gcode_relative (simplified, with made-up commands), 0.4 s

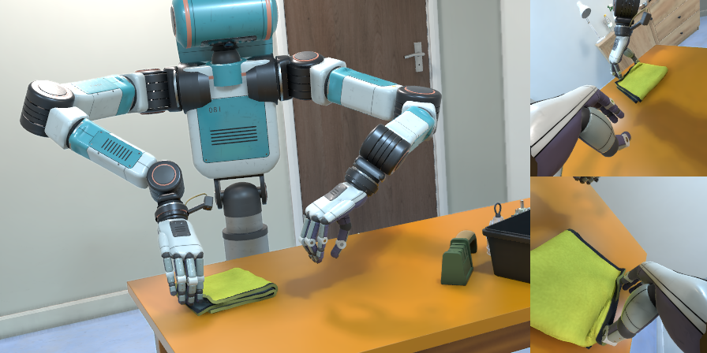R 579 -103 27, 5 -11 -99, 93 36 0, 75, tips 15 2 122, 22 92 122, 4 92 123, -12 93 120, -28 92 103. L 605 157 84, -7 -11 -99, -24 97 -9, 26, tips 15 -27 122, 21 -68 123, 4 -68 123, -13 -68 119, -28 -71 108. Camera 1951 49 507, -98 1 -20, 3 99 -10

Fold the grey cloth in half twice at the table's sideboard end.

T1 G91 G1 X0.8 Y-17.1 Z4.8 A3.7 B-5.6 C3.7 S51.0
T1 M100 (thumb) 0.4 12.4 0.0
T1 M100 (index) -0.7 -13.9 0.6
T1 M100 (middle) 0.0 -13.9 0.0
T1 M100 (ring) 0.0 -13.7 0.0
T1 M100 (little) -0.1 -10.0 2.8
T2 G91 G1 X4.7 Y-36.3 Z3.0 A4.8 B-0.5 C1.3 S40.1
T2 M100 (thumb) 0.0 6.5 0.1
T2 M100 (index) -0.2 -6.3 0.1
T2 M100 (middle) 0.1 -6.8 -0.1
T2 M100 (ring) 0.0 -7.0 0.0
T2 M100 (little) 0.0 -5.8 -1.1
